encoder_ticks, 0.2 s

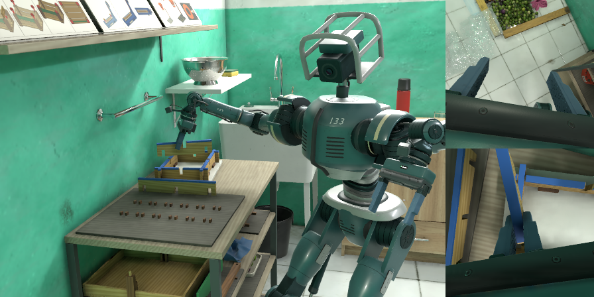R joints 123 120 -96 94 -105 92 -2, 242 -689 159, 33 -17 -93, -43 -90 2, 11. L joints 66 117 -52 135 -83 63 24, 339 415 228, 55 -1 -83, -2 -100 1, 84. Torso joints 316. Base. Camera 1273 1058 681, -57 -78 -26, -80 59 -3
3452,3409,956,3123,849,3100,2023,11,2798,3378,1461,3578,1100,2761,2319,84,316,0,0,2048

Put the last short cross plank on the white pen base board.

3441,3413,993,3040,808,3098,2025,0,2798,3378,1461,3579,1100,2762,2319,84,315,0,0,2048
